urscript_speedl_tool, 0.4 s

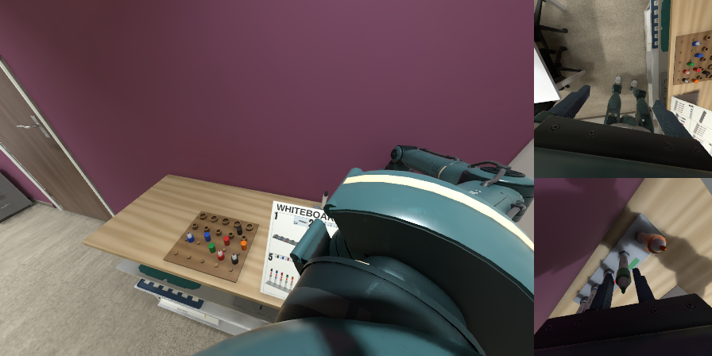R 458 496 528, -1 100 0, 59 1 -81, 34. L -372 189 26, 0 100 0, 61 0 79, 110. Base. Head -52 36. Camera 632, 0 59 81, 100 0 0

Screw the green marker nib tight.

speedl(in_tool([0.000, 0.000, 0.000, 0.00, 0.00, -2.00]), a=5) # right
rq_move(177) # right
speedl(in_tool([0.000, 0.000, 0.000, 0.00, 0.00, 0.00]), a=5) # left
rq_move(0) # left
set_base([0.000, 0.000, 0.000])
set_head([0.00, 0.00])
